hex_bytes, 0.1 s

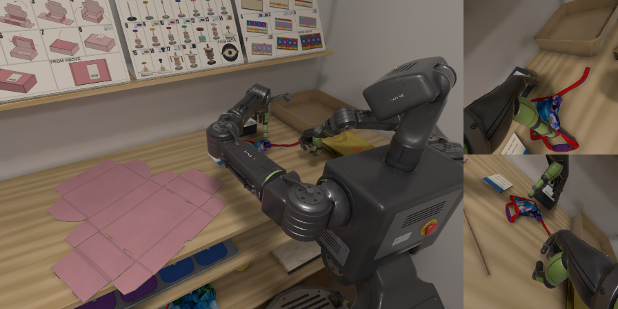R 316 637 944, -2 100 0, -53 -1 85, 8, tips 18 30 106, 18 63 108, 6 43 74, -10 41 66, -21 39 60. L 151 601 1063, 13 99 -3, -2 -3 -100, 96, tips 15 10 124, 22 -117 119, 4 -123 122, -16 -134 108, -36 -120 89. Base. Camera 1466, 1 57 82, 100 -2 0

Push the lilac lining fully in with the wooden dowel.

8637D882D8077F8899E5780080080080080080080080080080080080080080080080080080080080080000F800800800800800800800800800800800800800800800800800800
